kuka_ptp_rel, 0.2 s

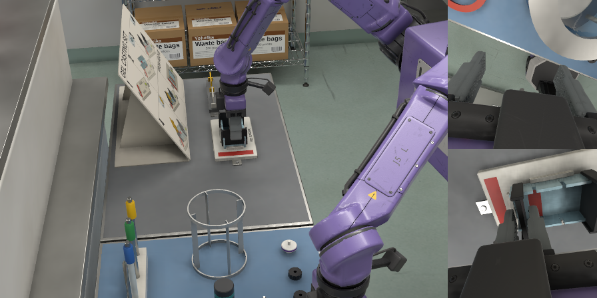R joints 138 11 -30 111 34 -34 -31, 404 -459 54, 0 0 -100, -22 -98 0, 18. L joints 147 -2 -24 91 36 -71 -9, 521 388 225, 0 0 -100, 0 -100 0, 94. Torso joints 692. Base. Camera 851 1001 1046, -23 -79 -56, -95 30 -4

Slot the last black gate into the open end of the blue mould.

R: PTP_REL {A1 0.05, A2 -0.07, A3 -0.01, A4 0.11, A5 -0.01, A6 0.07, A7 -0.02}
R: GRIP(18.0)
L: PTP_REL {A1 0.04, A2 0.03, A3 -0.02, A4 0.06, A5 -0.01, A6 0.03, A7 -0.06}
